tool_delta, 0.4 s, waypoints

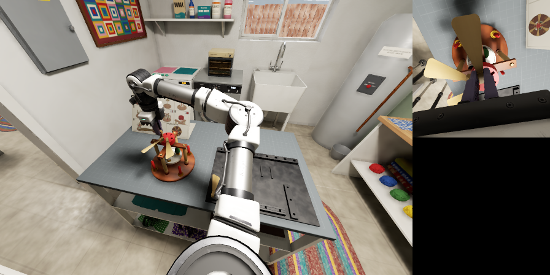R -214 386 485, 3 100 6, 21 -7 97, 11. Base. Camera 1441, 0 66 75, 100 0 0

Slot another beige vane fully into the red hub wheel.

R500499511499501500489
